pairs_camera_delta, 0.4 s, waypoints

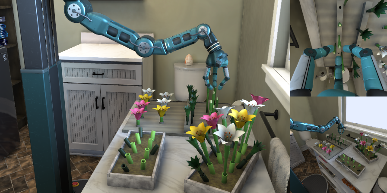R 311 -48 1396, 0 95 32, -79 -19 58, 27, tips 0 -22 153, 19 11 152, -19 11 152. Base. Camera 585, 0 -95 -32

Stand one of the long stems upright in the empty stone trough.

position x=-3 y=+26 z=+7 rotation rx=-0.2 ry=+0.0 rz=+0.0 grip=-6 thumb thumb_x=+0 thumb_y=+4 thumb_z=+0 index index_x=-3 index_y=-1 index_z=+0 middle middle_x=+3 middle_y=-2 middle_z=+0
